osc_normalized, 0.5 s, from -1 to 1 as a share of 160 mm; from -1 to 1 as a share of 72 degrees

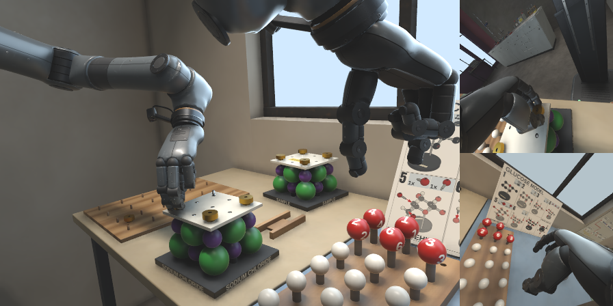R 503 -399 244, 0 0 -100, 92 -40 0, 40, tips 17 8 124, 27 84 125, 6 44 75, -13 40 67. L 429 -38 130, 0 -1 -100, 71 70 -1, 18, tips 17 -32 123, 25 -66 124, 6 -66 124, -14 -42 56. Base. Camera 174 -570 329, 57 80 -20, 80 -59 -8

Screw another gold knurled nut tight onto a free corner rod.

[0.000, 0.000, 0.000, 0.000, 0.000, 0.000, 0.18, 0.000, 0.000, 0.000, 0.000, 0.000, 0.000, 0.000, 0.000, 0.000, 0.000, 0.000, 0.000, 0.006, -0.007, 0.001, -0.005, 0.003, -0.592, 0.62, -0.008, 0.103, 0.029, 0.006, -0.047, 0.009, 0.000, -0.055, 0.018, 0.000, 0.000, 0.000, 0.000, 0.000, 0.000]
